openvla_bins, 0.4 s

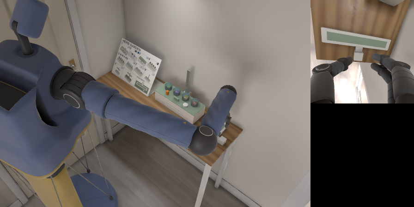R 414 159 1681, 16 60 78, 58 -70 42, 52, tips 0 -38 177, 15 37 178, -15 36 178. Base. Camera 1441, 0 -69 -72

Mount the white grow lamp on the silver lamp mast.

139 150 140 105 130 148 87 128 128 128 128 128 128 128 128 128 128 128 128
